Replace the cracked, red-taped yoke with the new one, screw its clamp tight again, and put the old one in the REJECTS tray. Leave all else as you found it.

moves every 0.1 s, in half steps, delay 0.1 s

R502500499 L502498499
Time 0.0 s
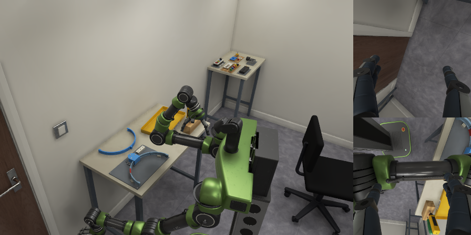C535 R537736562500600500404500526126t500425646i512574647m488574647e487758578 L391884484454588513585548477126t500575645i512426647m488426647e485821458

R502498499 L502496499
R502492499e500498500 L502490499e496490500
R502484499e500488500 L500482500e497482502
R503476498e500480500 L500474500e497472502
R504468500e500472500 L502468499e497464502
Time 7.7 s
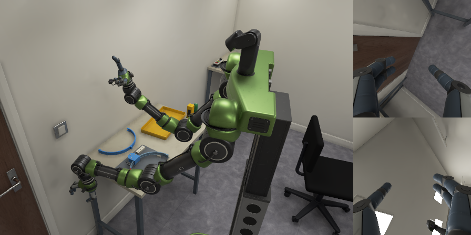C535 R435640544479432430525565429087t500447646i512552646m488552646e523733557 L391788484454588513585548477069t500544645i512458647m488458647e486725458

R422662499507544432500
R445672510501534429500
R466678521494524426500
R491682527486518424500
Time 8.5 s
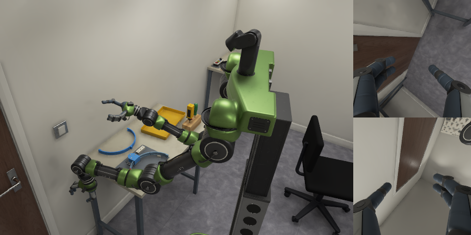C535 R421702550416479450543529415087t500447646i512552646m488552646e554747551 L391788484454588513585548477069t500544645i512458647m488458647e485725458

R567666471511510430500 L506498501498502501500
R577658445526502435500 L521494508495514503500
R587648432537496437500 L540490520487530506500
R602640432542490439500 L563486529479546508500
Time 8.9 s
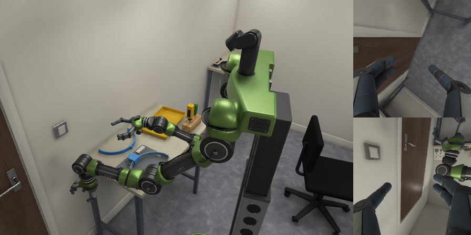C535 R432732545412518455547516413087t500447646i512552646m488552646e570750548 L392787484454588513583548472069t500544645i512458647m488458647e486726458

R615632438545486439500 L578482539474558511500
R629624451548484440500 L587480542471564513500
R639616459549482442500 L588480544469566514500
R651604470549478442500 L588482544467566516500
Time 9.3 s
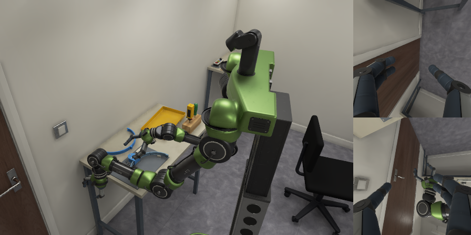C535 R452756534430559460560518422087t500447646i512552646m488552646e584750548 L405784491453587516565547440069t500544645i512457647m488457647e499734460

R660594481549476442500 L587482545467566516500
R667580496550474441500 L587482542467566516500
R671568507549472442500 L585480542469564514500
R673552518549472442500 L576482535471556513500
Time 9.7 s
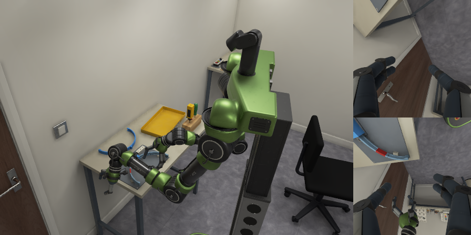C535 R481773532460588474576516437087t500447646i512552646m488552646e597748552 L420781498451585519530536412069t500544645i512457647m488457647e514742460

R668538525546472446500 L561486530477544512500
R644524528539474453500 L539492518486528508500
R613512527529480463500
R567504517519488477500 L506498501498504501500
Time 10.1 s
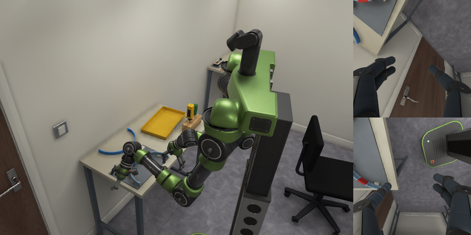C535 R509779536492600495588504452087t500447646i512552646m488552646e607744558 L430779503451585520505526404069t500544645i512457647m488457647e524745459

hold
R507500500502498496500
hold
hold
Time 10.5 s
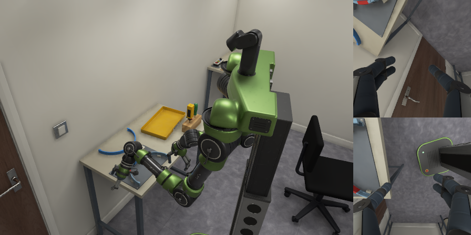C535 R515780538500600500590500456087t500447646i512552646m488552646e609743561 L430779503451585520504525403069t500544645i512457647m488457647e524745458

hold
hold
R503498498
L503498498
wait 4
B499497501
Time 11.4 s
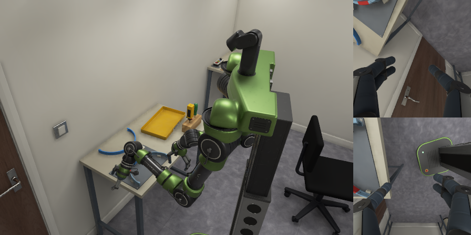C535 R515780538500600500590500456087t500447646i512552646m488552646e610743561 L430779503451585520505525403069t500544645i512457647m488457647e525746458

B497493502
B495487503
B493481505
B492475506
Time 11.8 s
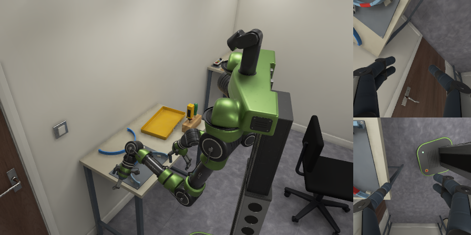C535 R517780540500600500590500457087t500447646i512552646m488552646e611743563 L432779505451585520505526404069t500544645i512457647m488457647e526746460

B490471507
B488466509
B486461510
B485456511
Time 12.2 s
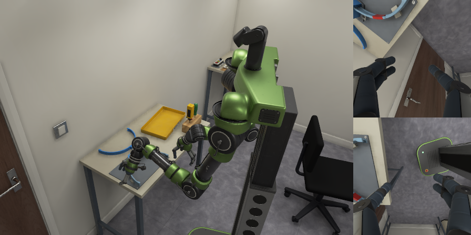C535 R525780552500600500591500459087t500447646i512552646m488552646e619743579 L441779515450585518508526404069t500544645i512457647m488457647e537746473

B483453512
B482449514
B481445514
B480441515
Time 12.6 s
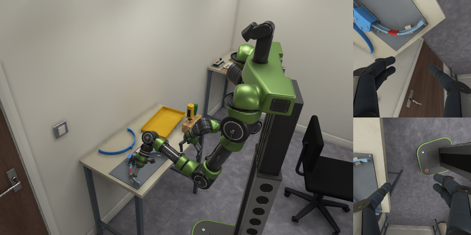C535 R535780569500600500593500463087t500447646i512552646m488552646e628743599 L453779528449585516512526404069t500544645i512457647m488457647e551746490

B478438516
B478436516
B477434517
B477432517
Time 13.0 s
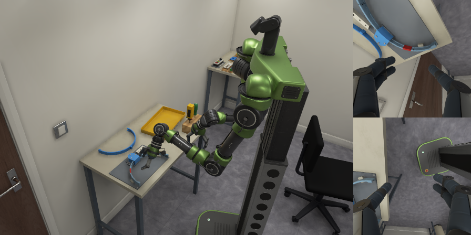C535 R546780588500600500594500467087t500447646i512552646m488552646e636743618 L466779544449585514516526405069t500544645i512457647m488457647e563746507

B476430518
B476430518
B475429518
B475429518
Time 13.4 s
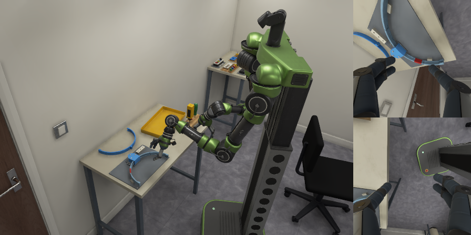C535 R558780612500600500596500472087t500447646i512552646m488552646e646743647 L481779564448585511521526406069t500544645i512457647m488457647e579746532

B476430518
B476431518
B477432517
B477433517
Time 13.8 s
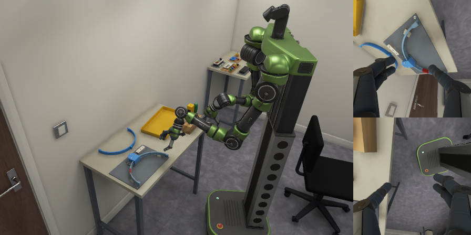C535 R569780637500600500597500477087t500447646i512552646m488552646e655743677 L494779585447585509526525407069t500544645i512457647m488457647e594746558

B478436517
B478438516
B480441515
B481444514
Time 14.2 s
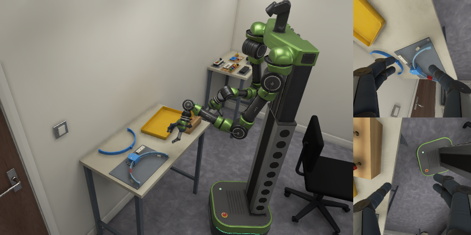C535 R578780661500600500598500482087t500447646i512552646m488552646e662743704 L506779605447585506530525408069t500544645i512457647m488457647e607746583

B482449513
B483453512
B485457511
B486461510
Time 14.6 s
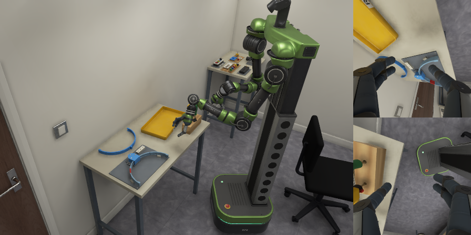C535 R585780681500600500599500486087t500447646i512552646m488552646e668743732 L515779622447585504534525409069t500544645i512457647m488457647e618746608

B488465509
B489470508
B491476506
B493482505
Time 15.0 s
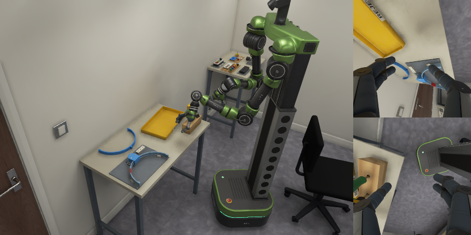C535 R588780693500600500599500488087t500447646i512552646m488552646e670743745 L520779632447585502536525410069t500544645i512457647m488457647e624746620

B496487503
B497492502
hold
hold
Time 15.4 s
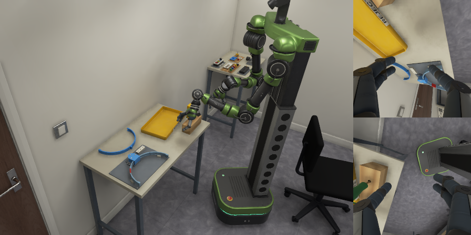C535 R589780696500600500599500489087t500447646i512552646m488552646e670743749 L521779635447585502537525411069t500544645i512457647m488457647e625746624

hold
hold
hold
hold
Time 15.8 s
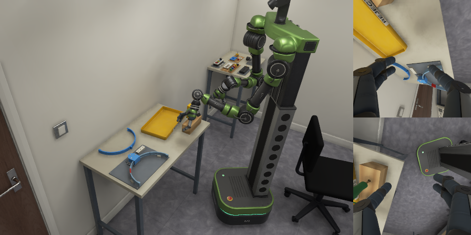C535 R589780696500600500599500489087t500447646i512552646m488552646e671743749 L521779634447585502537526411069t500544645i512457647m488457647e625746624

L522494508492514493500
L544488515483532485500
L567482527475550477500
L581478534470562474500
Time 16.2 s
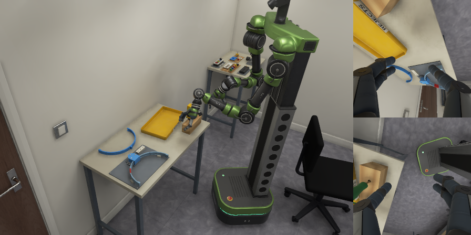C535 R589780696500600500599500489087t500447646i512552646m488552646e671743749 L525778636451587503528518406069t500544645i512457647m488457647e626746624

L584476541471568471500
L582478550473570469500
L572480560477572468500
L563482573478574466500
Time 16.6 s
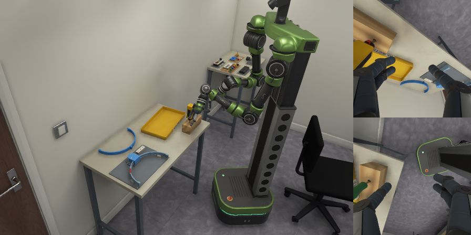C535 R589780696500600500599500489087t500447646i512552646m488552646e671743749 L540774644468595503490500401069t500544645i512457647m488457647e633748624

L551482587480574465500
L543480595484572465500
L536484591489562468500
L526488574495550475500
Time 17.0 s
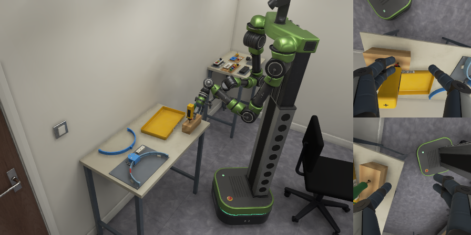C535 R589780696500600500599500489087t500447646i512552646m488552646e671743749 L549772658490599501448495415069t500544645i512457647m488457647e632747628

L517492550496532482500
L510494527500518492500
hold
hold
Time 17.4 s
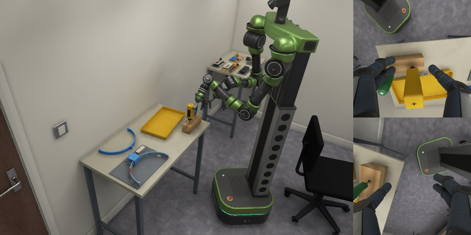C535 R589780696500600500599500489087t500447646i512552646m488552646e671743749 L552770667500600500433499426069t500544645i512457647m488457647e629745632

L502500498500500500500
hold
hold
L502498500
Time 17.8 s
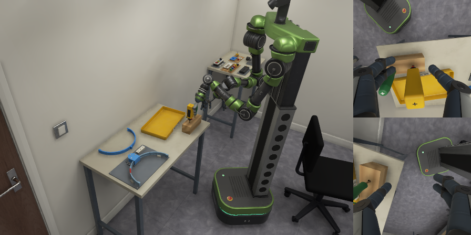C535 R589780696500600500599500489087t500447646i512552646m488552646e671743749 L552770667500600500432500426069t500544645i512457647m488457647e629745632

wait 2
L482510512500488500500t500495500i500505500m500505500
L461522527500478500500
L443536539500470500500t500495500i500505500m500505500
L439542540500470500500t500496500i500503500m500503500
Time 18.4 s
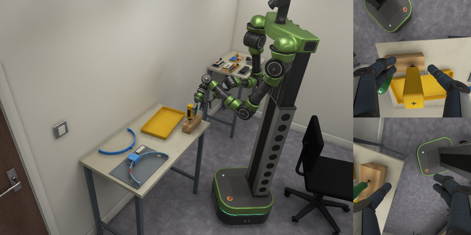C535 R589780696500600500599500489087t500447646i512552646m488552646e671743749 L549772669500600500436500423063t500540645i512460647m488460647e626744634

L448540534500478500500t500485498i500511499m500511499
L462534524500486502500t500495500i500504500m500504500
L476526513502492502500t500502500i500499500m500499500
L485520507t500507501
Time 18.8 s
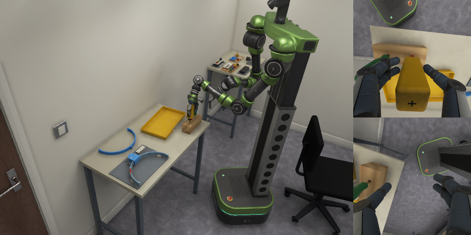C535 R589780696500600500599500489087t500447646i512552646m488552646e671743749 L540779675501600499448500414045t500530645i512468646m488468646e617739641

L493512504i500497500m500497500
hold
L500502500
hold
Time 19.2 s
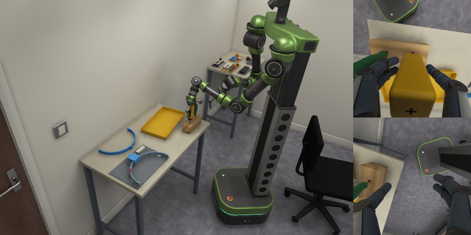C535 R589780696500600500599500489087t500447646i512552646m488552646e671743749 L537782677500600500450500414055t500537645i512464646m488464646e616738642

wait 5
L502498498
hold
hold
Lt500495500i500505500m500505500
hold
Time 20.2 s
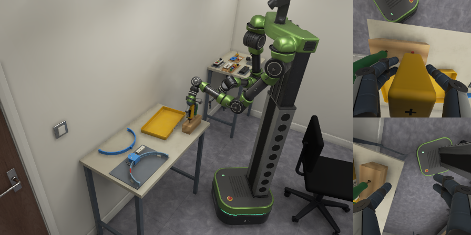C535 R589780696500600500599500489087t500447646i512552646m488552646e671743749 L537782677500600500450500414055t500537646i512464646m488464646e616738642

Lt500495500
Lt500495500i500505500m500505500
Lt500495500i500505500m500505500
Lt500495500i500505500m500505500
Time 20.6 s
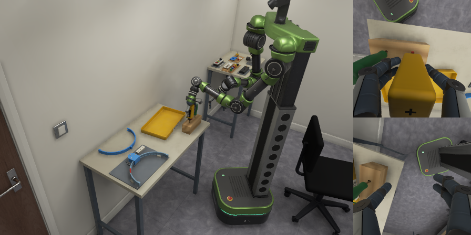C535 R589780696500600500599500489087t500447646i512552646m488552646e671743749 L537782677500600500450500414045t500531646i512469646m488469646e616738642

Lt500495500i500505500m500505500
L504496499t500493498i500505499m500505499
L504486499500508500500t500477491i500517495m500517495
L502472500500516500500t500463481i500529489m500529489
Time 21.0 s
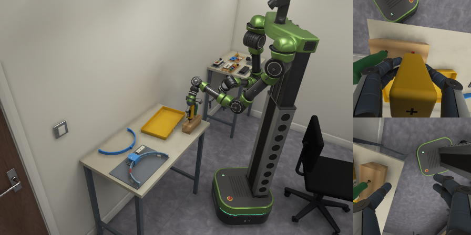C535 R589780696500600500599500489087t500447646i512552646m488552646e671743749 L537782677500600500450500414038t500528646i512473647m488473647e616738642

L502450498500528500500t500461478i500533486m500533486
L502432498500536500500t500462479i500534486m500534486
L502420498500540500500
L501418496498542502500t500463480
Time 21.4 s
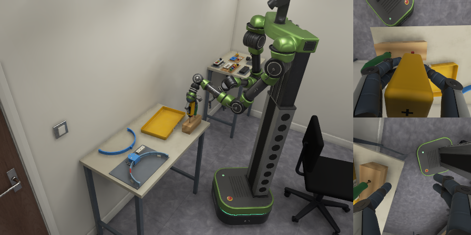C535 R589780696500600500599500489087t500447646i512552646m488552646e671743749 L537774677501600501436501423035t500525644i512473646m488473646e616739641

L501420487498544502500
L500424471500544502500
L497432439500540502500
L493442411502536502500
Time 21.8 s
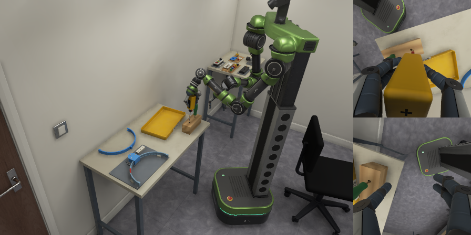C535 R589780696500600500599500489087t500447646i512552646m488552646e671743749 L537761674500600500418500442035t500525644i512473646m488473646e617739640

L491454402502530502500
L493464411502524502500
L496476442500516502500
L500486471
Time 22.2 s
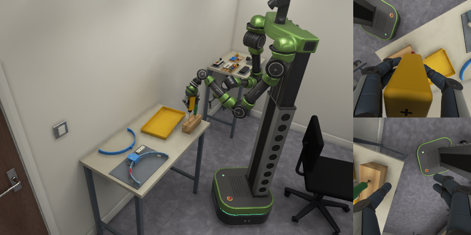C535 R589780696500600500599500489087t500447646i512552646m488552646e671743749 L535753659499600502409500458035t500525644i512473646m488473646e618742633

hold
hold
hold
hold
